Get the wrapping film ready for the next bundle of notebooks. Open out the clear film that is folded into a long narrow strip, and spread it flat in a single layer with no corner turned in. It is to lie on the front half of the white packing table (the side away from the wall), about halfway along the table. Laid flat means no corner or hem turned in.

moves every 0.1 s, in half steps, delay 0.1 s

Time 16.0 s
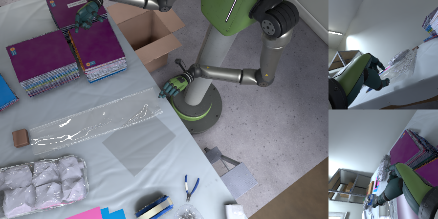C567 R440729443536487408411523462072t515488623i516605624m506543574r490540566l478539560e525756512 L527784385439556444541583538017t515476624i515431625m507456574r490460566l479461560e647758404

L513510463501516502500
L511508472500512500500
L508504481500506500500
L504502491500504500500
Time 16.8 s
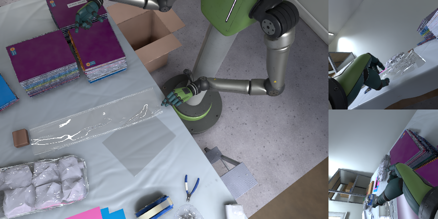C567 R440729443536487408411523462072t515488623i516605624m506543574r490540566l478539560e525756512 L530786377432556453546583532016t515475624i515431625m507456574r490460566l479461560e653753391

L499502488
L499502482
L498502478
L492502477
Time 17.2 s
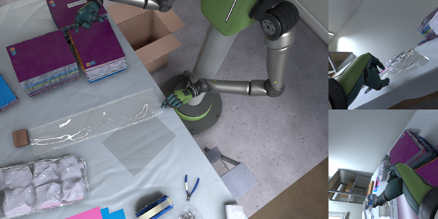C567 R440729443536487408411523462072t515488623i516605624m506543574r490540566l478539560e525756512 L529786374432556453545583532016t515475624i515431625m507456574r490460566l479461560e653753390

L485500483
L478500487
L477500490
L479500491
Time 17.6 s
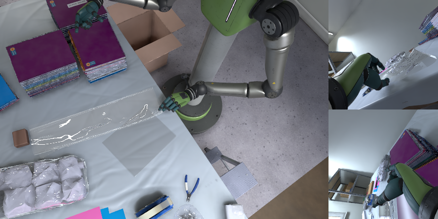C567 R440729443536487408411523462072t515488623i516605624m506543574r490540566l478539560e525756512 L526786370432555453545583532016t515475624i515431625m507456574r490460566l479461560e650753388

L479498489
L477498490
L477500490
L483500492
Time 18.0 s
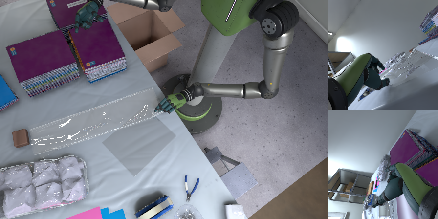C567 R440729443536487408411523462072t515488623i516605624m506543574r490540566l478539560e525756512 L521786368432556453545583532016t515475624i515431625m507456574r490460566l479461560e646754388

L488500495
L495500497
hold
hold
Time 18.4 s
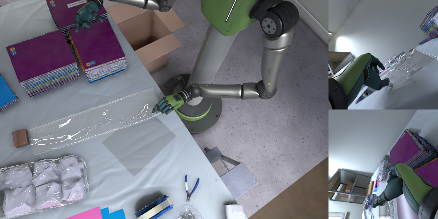C567 R440729443536487408411523462072t515488623i516605624m506543574r490540566l478539560e525756512 L519786367432556453545583532016t515475624i515431625m507456574r490460566l479461560e643755388

L500500500
L498500501
L495498503500498500500
L492496510499494498500
L486494518499492498500
L481492524498490501500
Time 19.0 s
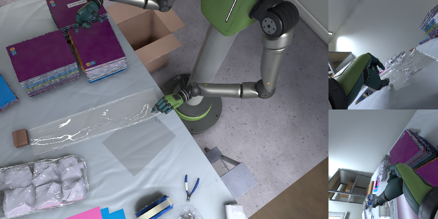C567 R440729443536487408411523462072t515488623i516605624m506543574r490540566l478539560e525756512 L518786368433556451545583533016t515475624i515431625m507456574r490460566l479461560e642756390

L479490528498488501500i500501500
L480492534500488500500
L481494538500486500500
L480496541500486500500
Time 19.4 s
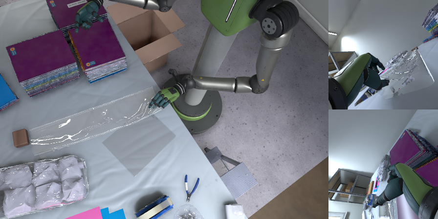C567 R440729443536487408411523462072t515488623i516605624m506543574r490540566l478539560e525756512 L514784374437556446543583536016t515475624i515431625m507456574r490460566l479461560e637759398

L478496543500488500500
L480496542500488500500
L480494542500486500500
L482496540500488500500
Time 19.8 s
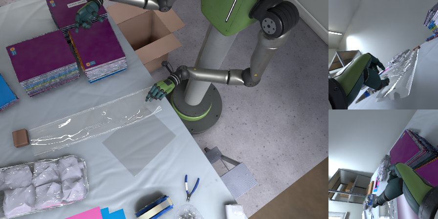C567 R440729443536487408411523462072t515488623i516605624m506543574r490540566l478539560e525756512 L510783382443556440539583540016t515475624i515432625m507456574r490460566l479461560e630762408

L485496531500490500500
L491498519500492500500t500499501i499503500
L497502511t500496500i500505500
L500506506t500496500i500505500
